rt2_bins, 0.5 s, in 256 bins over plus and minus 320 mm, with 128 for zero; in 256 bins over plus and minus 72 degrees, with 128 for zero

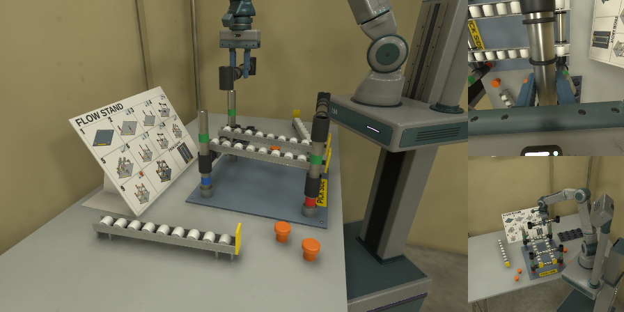R 544 -42 1089, 1 0 -100, 83 -56 0, 27. Base. Camera 802 784 1227, -25 -87 -43, -96 28 0

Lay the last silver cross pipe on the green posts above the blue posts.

0 154 135 114 128 128 128 255 128 128 128
